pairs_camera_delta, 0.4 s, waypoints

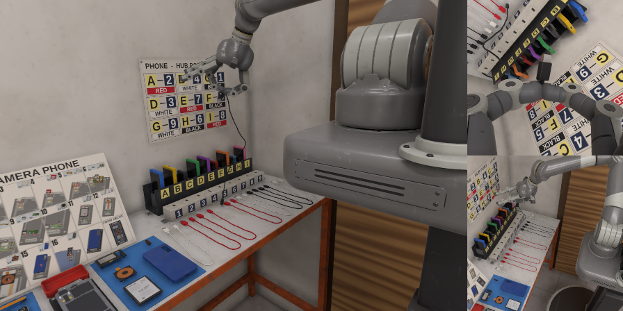R -39 -206 939, -33 74 59, -94 -33 -11, 0, tips 0 -14 157, 30 127 155, 0 4 158, -30 127 155. Base. Camera 1267, -4 -96 -27

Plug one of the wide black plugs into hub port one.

position x=+4 y=+53 z=+14 rotation rx=+9.0 ry=-7.8 rz=-0.1 thumb thumb_x=+0 thumb_y=+12 thumb_z=-7 index index_x=+0 index_y=+1 index_z=-1 middle middle_x=+0 middle_y=-17 middle_z=-11 ring ring_x=+0 ring_y=+1 ring_z=-1 | base forward=+0 left=+0 turn_left=+0.0
